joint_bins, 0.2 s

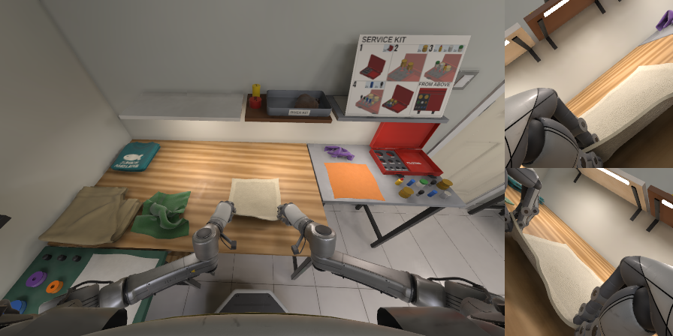R joints 8 47 -64 111 -34 -35 77, 471 -131 28, 33 18 -93, 82 43 38, 0, tips 17 42 135, 25 55 136, 11 61 137, -11 51 132. L joints 8 35 -64 108 -39 -53 80, 489 93 31, 40 -9 -91, -89 20 -41, 0, tips 18 -45 134, 27 -57 137, 7 -58 135, -11 -52 131. Torso joints 820. Base. Head 0 48. Camera 132 -1 737, 67 0 -75, 0 -100 0

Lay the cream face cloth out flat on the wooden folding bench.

126 127 128 127 126 129 128 0 128 128 128 128 128 128 128 128 128 128 128 128 127 128 128 128 126 129 129 0 128 128 128 128 128 128 128 128 128 128 128 128 128 128 128 128 128 128
